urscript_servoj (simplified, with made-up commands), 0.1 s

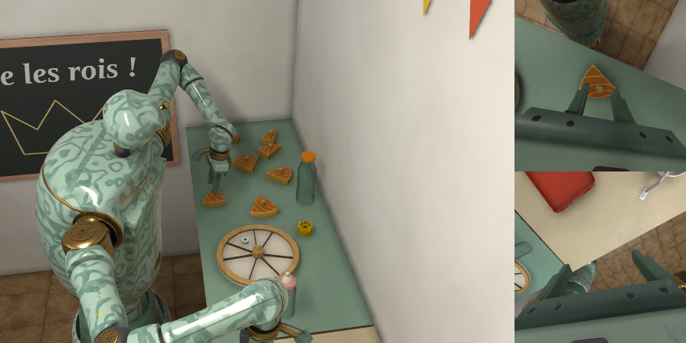R joints 106 63 -78 89 -138 134 157, 522 -409 251, 0 0 -100, 0 -100 0, 110. L joints 30 107 -50 141 -112 73 46, 244 376 70, -18 -10 -98, -45 89 0, 40. Torso joints 243. Base. Camera 602 -1085 1293, -11 78 -61, 99 14 1
right: servoj([1.8555, 1.0996, -1.3662, 1.5529, -2.4041, 2.3346, 2.7392])
right: rq_move(0)
left: servoj([0.5213, 1.8639, -0.8765, 2.4580, -1.9628, 1.2692, 0.7951])
left: rq_move(163)
set_torso([0.243])
set_base([0.000, 0.000, 0.0000])

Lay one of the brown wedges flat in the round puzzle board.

left: servoj([0.5163, 1.8563, -0.8787, 2.4540, -1.9721, 1.2675, 0.7989])
set_base([0.000, 0.000, 0.0002])
